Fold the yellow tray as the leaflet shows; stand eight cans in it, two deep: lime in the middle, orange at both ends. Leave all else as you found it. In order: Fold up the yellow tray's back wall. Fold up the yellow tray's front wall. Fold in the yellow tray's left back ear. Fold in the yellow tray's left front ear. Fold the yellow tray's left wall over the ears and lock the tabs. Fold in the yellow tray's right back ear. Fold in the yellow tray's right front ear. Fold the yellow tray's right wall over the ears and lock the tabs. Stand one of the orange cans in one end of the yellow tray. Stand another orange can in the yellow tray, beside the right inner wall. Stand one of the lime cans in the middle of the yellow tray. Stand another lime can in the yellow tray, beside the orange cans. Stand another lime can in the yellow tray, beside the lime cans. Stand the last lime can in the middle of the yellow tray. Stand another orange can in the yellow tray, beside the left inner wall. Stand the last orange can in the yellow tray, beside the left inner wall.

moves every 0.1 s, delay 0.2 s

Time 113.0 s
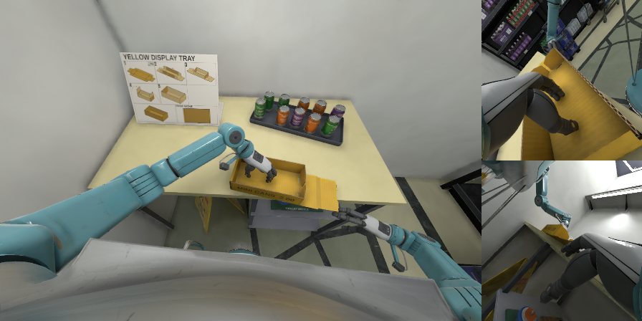C555 R593654294434566535442425531094t515493624i521601626m504601625e606592237 L516635329501600500403501523059t516491624i521417625m504416625e436587296

R490488505
R495480504499500499500 Lt497496500
R498474504498500497500t500504500i500498500m500496500 L499511499
R498472505497500495500
R496472507497499495500i500497500e516482478 Lt497495500
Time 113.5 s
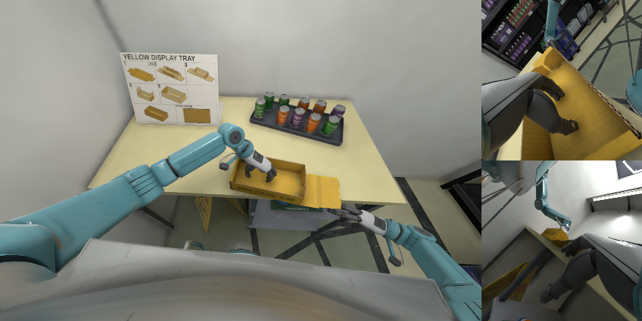C555 R588648296433566533441425529093t515493624i521601626m504601625e607592232 L516635329501600500403501523059t516491624i521417625m504416625e436587296

R494473509498499495500t500502500i500499500e516482485
R493475509498499495500t500507501i500496501m500498500e514483490
R493477509498499496500t500499500i500499500m500501500e512485493 Lt497495501
R495484507498499497500 Lt497495501m500501501
R497493504t500496499i500501499m500503500
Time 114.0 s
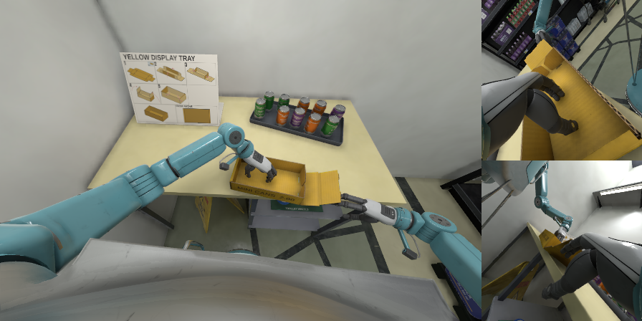C555 R586635299440574529433433532081t515500625i521597626m504595626e615583222 L516635330501600500403501523059t516490624i521417625m504416625e436587296

R499498501500500500500 Lt497495500
R500500501 Lt497494500
Rm500502499
R500500502t500503500i500498500m500499499
R496493505499499497500t500506500i500495500m500496500
R491485509497498494500m500495500 Lt497494499
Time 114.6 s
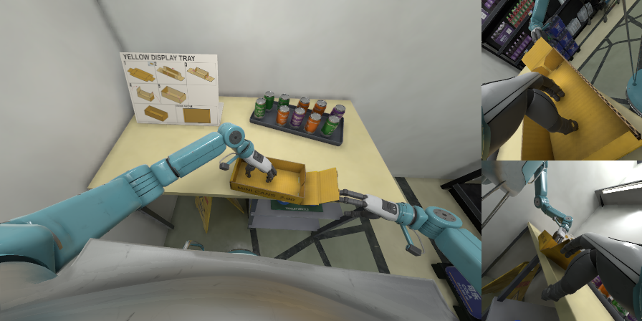C555 R585631300441576528432434532086t515496624i521597625m504597626e617580221 L516634329501600500403501523059t515490625i521417625m504417626e436587296

R488480511496497492500t500505500i500496500m500495500 Lm500500499
R486478513496497492500t500505500i500494500m500495500
R485479515497496492500t500505500i500496500m500495500 Lt497493500
R484481516497496493500t500505500i500496500m500495500
R483483517497496493500t500505500i500496500m500496500 L499511499m501501501
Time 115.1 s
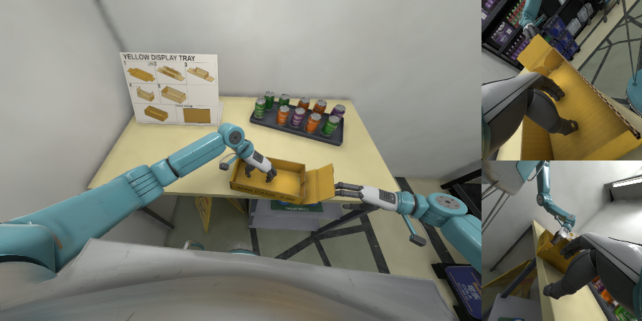C555 R580624304448582522424443533072t515503624i521591626m504590625e622575223 L516635329501600500403501523059t515490624i521417625m504416625e436587296

R482485518497495492500t500505500i500496500m500495500 Li500500501
R480486518497495492500t500505500i500495500m500496500
R479488517497495492500t500504500i500495500
R478492515498495494500t500503500i500498500
R477497513499495496500t500510500i500494500m500497500
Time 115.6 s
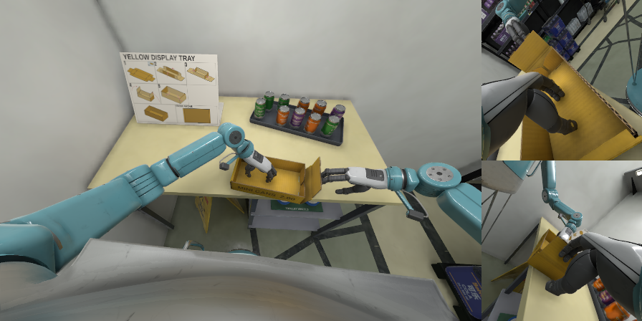C555 R571615312459590514414457528057t515511624i521584625m504581625e625571234 L516635330501600500403501523058t514489624i521416626m505417625e436587296

R479501511500496498500t501515498i500491499m500496499e493507518
R483504508500497500500t500499500i500499500m500502500 Lt499495500
R490504505 Li501501499m499500500
Rm499507501
Ri500505500m499505501
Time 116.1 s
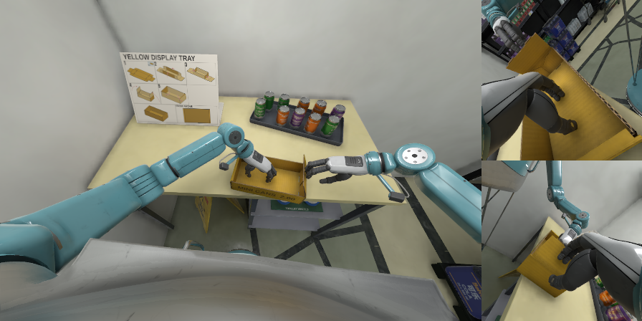C555 R561614318464593509410463522038t516523623i521575625m505575624e622574244 L516635330501600500403501523058t514489624i521417626m505417625e436587296

Li500499500
Ri501505500m500504501 Lt500495500
hold
R498505501
R495512503i500504500 Lt501495500
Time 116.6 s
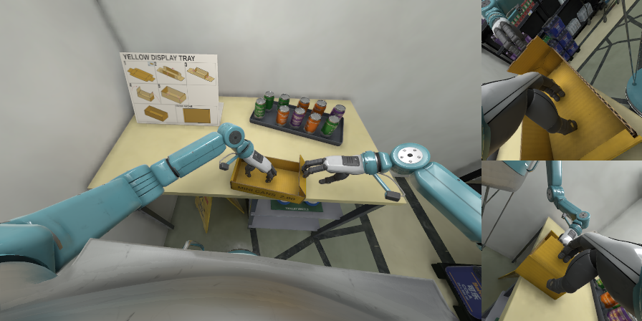C555 R560614318464593509410463522051t515514624i521579625m504581625e621574245 L516635329501600500403501523058t514489624i522417625m504417625e436587296

R495518503
R500520501500499500500
R503518500i500499500m500499500 Lt501496500
R502515500i500497500m500497500 Lm500499500
R496510502t500502500i500495500m500495500 Lm500499501
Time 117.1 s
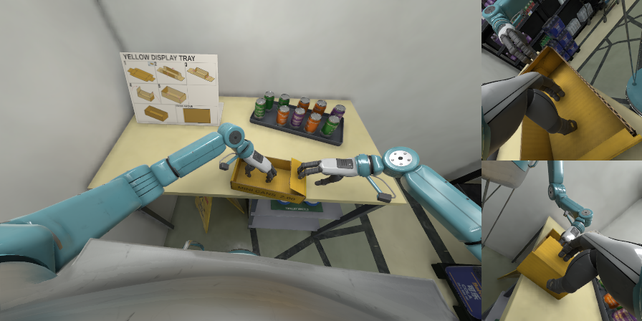C555 R558619319463593509410462521056t515513624i521583625m504585626e619577245 L516635329501600500403501523058t514489624i521417625m504417625e436587296

R489506504499500498500 Lt502496501
R485506505499500497500t500505500i500495500m500495500
R484508504499500495500i500496500m500495500 Lm500499501
R488511504498501493500t500499500i500499500m500499500
R494512503497501491500t500504500i500498500m500499500
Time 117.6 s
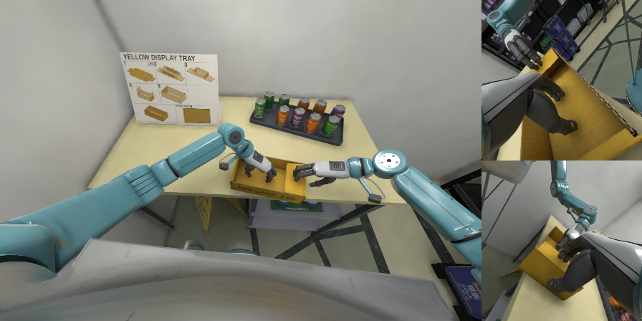C555 R555623320465593508409464521049t515515624i521578625m504581626e616580247 L516635330501600500403501523058t514489624i521417625m504417625e436587296

R498510501498500492500
R500506501t500506499i500496500m500497499
Rt500505499i500495500m500496499 Lt502497500
Rt500505499
Ri500495500 Lm500498500
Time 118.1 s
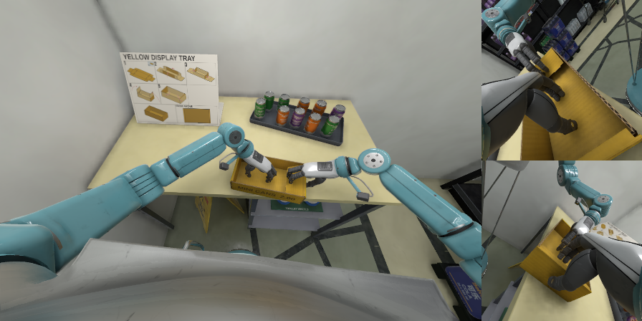C555 R552628320476597506406475522043t515519624i521575625m504578625e615580251 L516635330501600500403501523058t515489625i521417625m504417626e436587296

Rm500498500
R500503501499500498500t500505499
R499506501498500494500
R498509501497500490500t500505500i499496499m500499500 Lt503497500
R498509501497500489500m500499500
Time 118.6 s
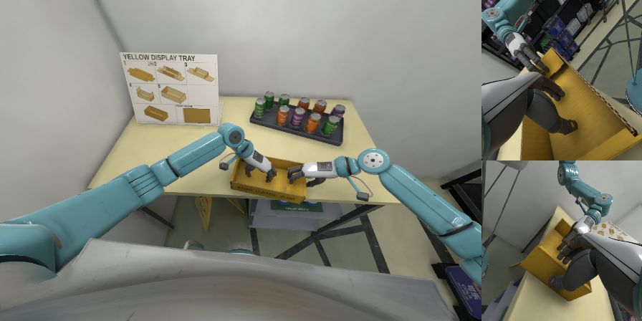C555 R552628320477597506405477523038t515521624i521573626m504574625e615580251 L516635330501600500403501523058t515489624i521417625m504417625e436587296

R499508502498500490500t501506500i500496499m500498500 Lt503497501
R501506501498500492500t501508499m500498500 Lm499498501
R501505500498500494500t501509499i500496500m500497500
R501504500498500495500t500509499i500495500
R501504500499500496500t500509498i500494499m500497499
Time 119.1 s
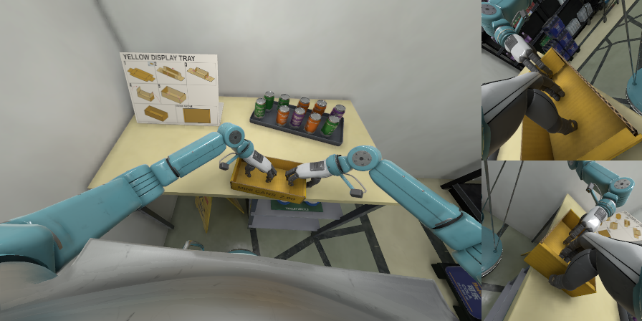C555 R552631320494600502403494523032t515523624i521569624m504572625e614580256 L516635330501600500403501523058t515489624i521417625m504416625e436587296

R501504500t500510498i500493499m500497500 Lt503498500
R502503500t501511497i500493498m500496499
R502502500t501511498i500493499
R502502500t501512497i499492498m500497499 L498512498499500499500m500499500
R503502500500500502500t501512497i499491498m500497500
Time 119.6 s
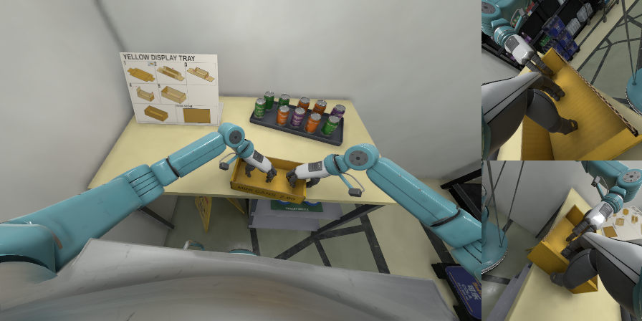C555 R553632320500600501403500523023t515529623i521566624m504568624e614579257 L516635330501600500403501523058t515490624i521417625m504416625e436587296

R503501499501500505500t501513496i499490497m500496499
R504500499502500509500t501514496i500489497
R505498499502500513500t501515496i500487497m500495499
R504497500503500515500i500486496
R503496500504500516500t502515495i499485495m500494498
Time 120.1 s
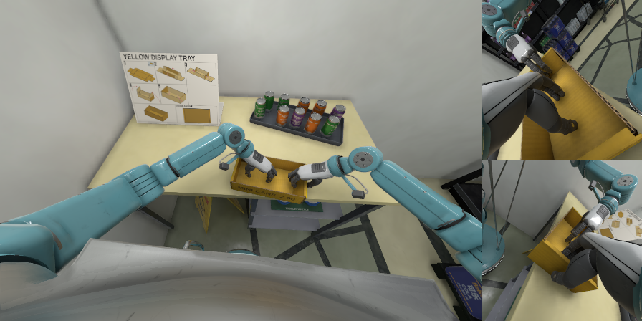C555 R554632320493600502403493523019t515532623i521565625m504566624e615579254 L516635330501600501403500524058t515489624i521417625m504416625e436587296

R502496501504500517500t502517494i499485495m500494498
R502496501504500515500t502519493m500494498
R501496501503500509500t502520493 Lm499500501
Rt502521492i499488495 Lt502498501
Rt502522492i499488496m500497500 L498512498
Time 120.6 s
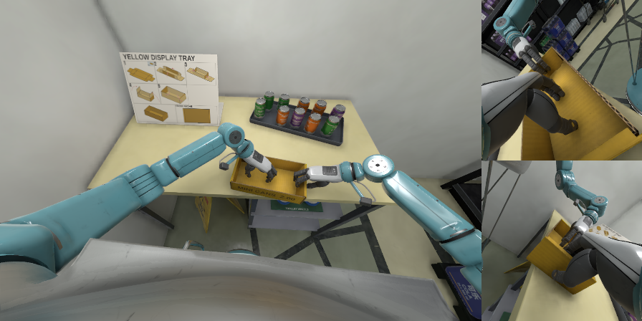C555 R555631319466594508409465522011t515534623i521559624m504561623e615582247 L516635330501600501403501524058t516490624i521417625m504416625e436587296

Rt503523491i499486495m501496499 Li499500501
Rt503523491m501495499
R499498501499500500500t503523491i500486494m500494498 Lm500498501
R498499501498500494500t503520493i500488496m500496499 Lt501496500i500499500
R497500501497499488500t502518494i500489496m500497499 Lm500497501
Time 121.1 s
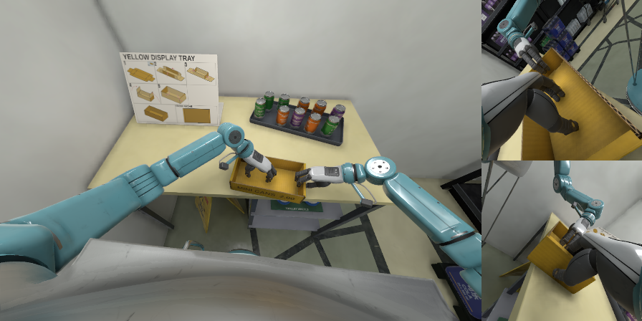C555 R555631319464593509410463522006t515537623i520556624m505558623e614583247 L516634330501600500403501524059t516491625i521417626m504418625e436587296

R497501501496499485500t502516494i500491496 Lt501495500
R497502502496500484500t502515495i500492497m500498500e503490515
R497504501496500482500t502514495m500499500 Lm500497500
R497507501496500482500t502513496i500493498
R498509501497500488500
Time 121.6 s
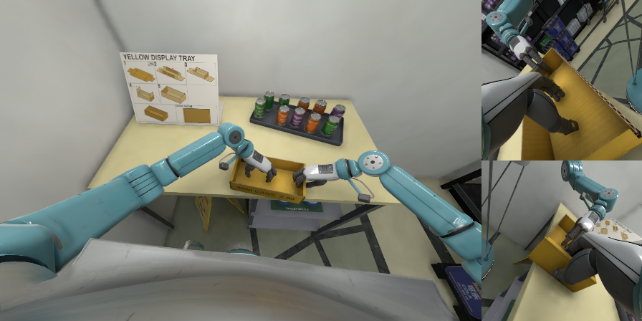C555 R555631320483598504404482523005t515537623i521556624m504557623e616579251 L516635330501600501403501523059t516491625i521416626m504417626e436587296

R499509501498500495500t501512496 Lt501495500
R500506500i499494498 Li500501500
R500502500499500499500
R500501500 Lt500495500
Rt501511496 Lt500494500m501499501
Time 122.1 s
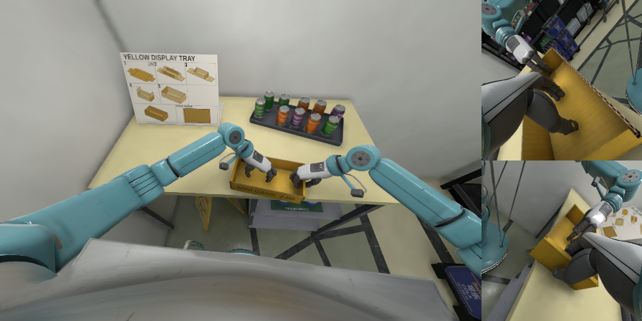C555 R555633320499600501403499523005t515537623i521556624m504557624e615578256 L516635330501600501403501523060t516491625i521416626m504416625e436587296

hold
hold
L499500498
L499486498t500497500i500498499m500495500
Rt501512496i500492497m500497499 L501465499t500503500i500496500m500494500
R503501500 L501450500t499507500m500497499
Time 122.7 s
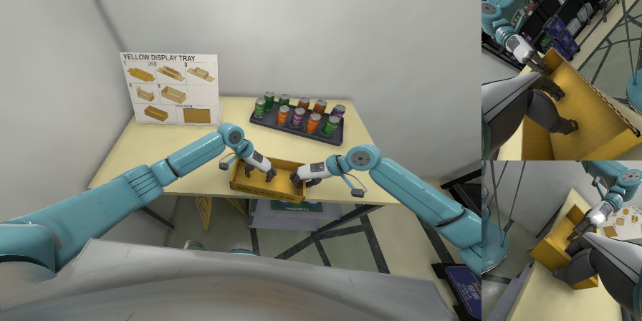C555 R555632319500600500403500523005t515537623i520556625m504558624e615578256 L516634329501600500403501523057t516488624i521417626m504416626e436587296

R512501503500501500500 L500447500t499507500i500497500
R523501506500502500500 L500451500500499500500
R532501509500503500500 L500465500500493500500t500502500
R537501510500504500500 L500480500499487500500
R538501510500504500500 L500490500499483500500
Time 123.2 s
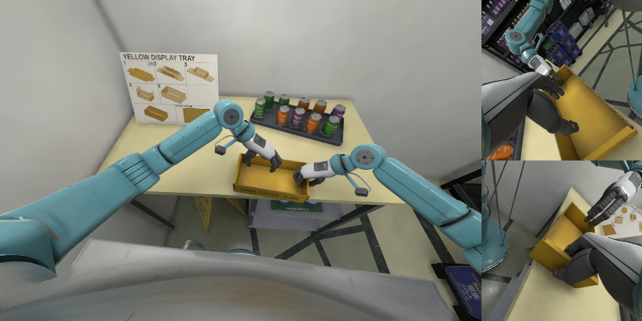C555 R559632321500600500403500524005t515537623i521556624m504558624e616577255 L516612329502600500403502523066t515493625i521412625m505412625e434581301

R539501511500503499500 L500492500500481500500
R538501511500503499500 L500492500500481500500
R538501511500504500500 L500492500500481499500
R539501510500504500500 L500492500500481500500
R539501510500504499500 L500492500500481500500
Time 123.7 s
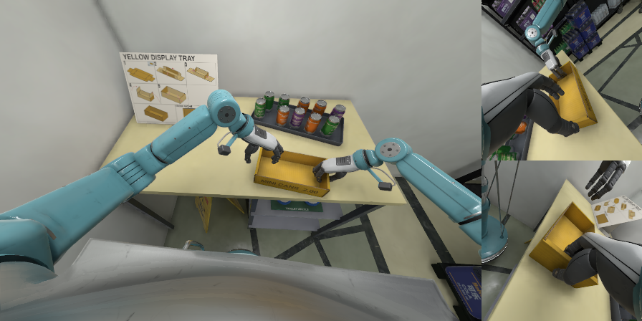C555 R579632326500600500405500530005t515537623i521556624m504558624e619573254 L516604329502600500400502493067t515494625i521412625m505412625e431582300

R538501511500504499500 L501492500500481500500
R538501511500503500500 L501492500500481500500
R538501511500503500500 L500493500500483500500
R537501511500504499500 L500495500500486500500
R532501510500504499500 L500498500500492500500
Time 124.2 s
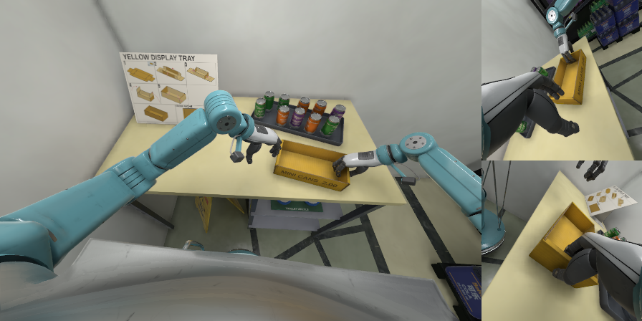C555 R599632332499600500407499537005t515537623i521556624m504558624e619571257 L516600329502600501409502459067t515494625i521412625m505412625e432584299

R525501508t502509498i500494498
R510500506500499499500t500503499i500498499m500499499 L500500500
R498500505500497499500t500499500i500501500m500501500
R497498502m500502500
R502496499t500498500i500502500m500502500
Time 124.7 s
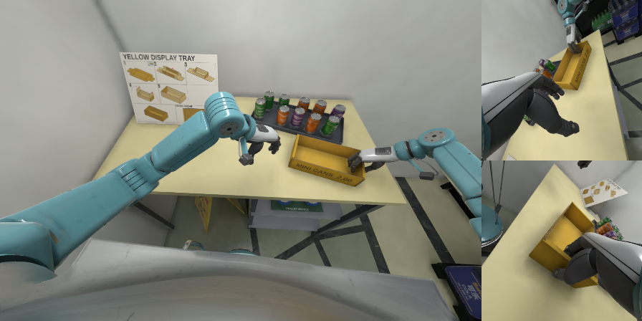C555 R613632336500600500408500540006t515536624i521556624m504558624e617569264 L516598329502600501415502448067t515494625i521412625m505412625e433585298

R504496498t500498500i500502500m500503500
Rt500494500i500507500m500506500
Rt500493500i500508500m500506501
Ri500507501m500505501
Rt501496501
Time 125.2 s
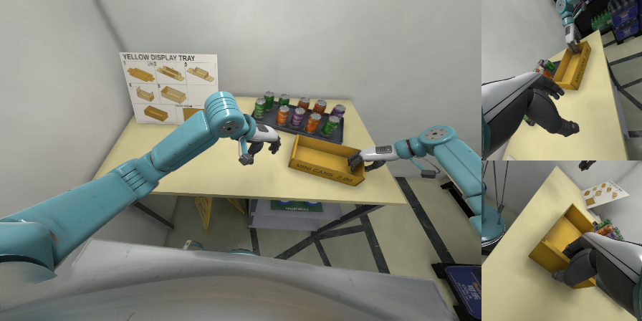C555 R613631336500600500408500538013t514533624i521560625m504562624e617569265 L516598329502600501415502448067t515494625i521412625m505412625e433585298

hold
hold
hold
R499500499
hold
R500500500
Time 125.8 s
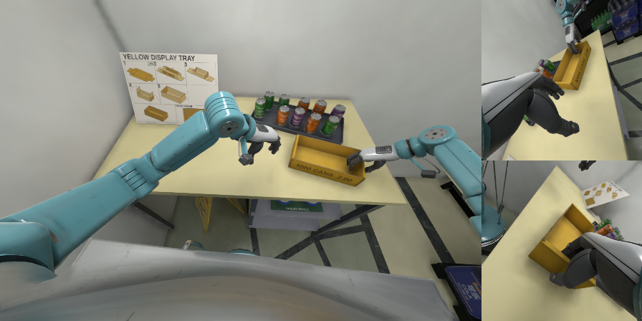C555 R613631336500600500408500539026t515526625i521567626m504567625e617569265 L516598329502600501415502448067t515494625i521412625m505412625e433585298

hold
hold
R500491500500499500500t500497500i500503500m500504501
R499480501500498500500
R499469503500497500500m500503500
